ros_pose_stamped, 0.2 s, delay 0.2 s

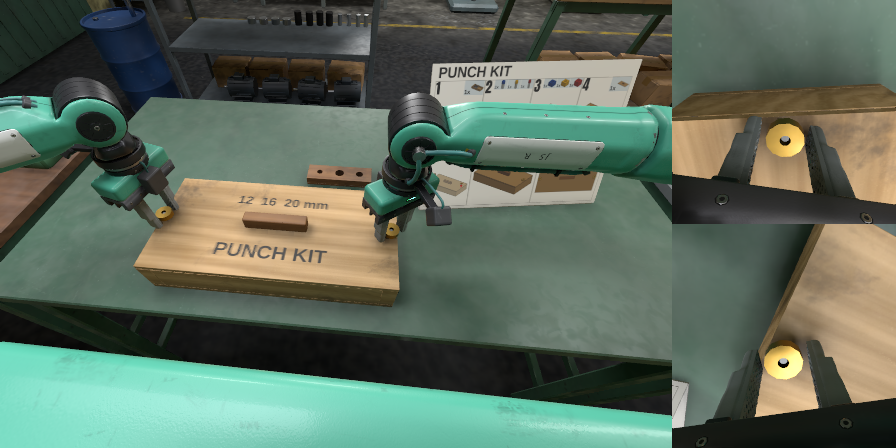R 449 -61 894, -1 0 -100, -57 82 0, 38. L 445 373 895, -1 1 -100, 97 -23 -1, 38. Base. Head 6 53. Camera 128 9 1322, 60 6 -80, 10 -100 0
right_pose: {position: {x: 0.4486, y: -0.0614, z: 0.8944}, orientation: {x: 0.297, y: -0.955, z: -0.002, w: 0.003}}
right_gripper: {position: 0.0380}
left_pose: {position: {x: 0.4449, y: 0.3727, z: 0.8947}, orientation: {x: -0.784, y: -0.620, z: 0.003, w: 0.007}}
left_gripper: {position: 0.0377}
base: {forward: 0.0000, left: 0.0000, turn_left: 0.000}
head: {pan: 0.099, tilt: 0.919}

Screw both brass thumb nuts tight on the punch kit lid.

right_pose: {position: {x: 0.4486, y: -0.0618, z: 0.8945}, orientation: {x: 0.566, y: -0.824, z: -0.002, w: 0.000}}
right_gripper: {position: 0.0006}
left_pose: {position: {x: 0.4456, y: 0.3724, z: 0.8950}, orientation: {x: -0.564, y: -0.826, z: 0.001, w: 0.006}}
left_gripper: {position: 0.0012}
base: {forward: 0.0001, left: 0.0002, turn_left: 0.000}
head: {pan: 0.098, tilt: 0.919}
